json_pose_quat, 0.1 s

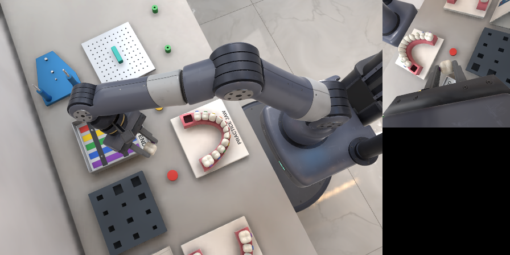R 534 -98 989, -38 47 -80, 77 64 1, 33. Base. Camera 512 128 1868, -11 -25 -96, -91 41 0
{"arm": {"position": [0.534, -0.098, 0.989], "rotation": [0.287, -0.403, -0.858, -0.138], "gripper": 0.033}, "base": [0.000, 0.000, 0.000]}

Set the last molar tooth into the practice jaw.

{"arm": {"position": [0.478, -0.121, 0.989], "rotation": [0.305, -0.267, -0.909, -0.092], "gripper": 0.000}}
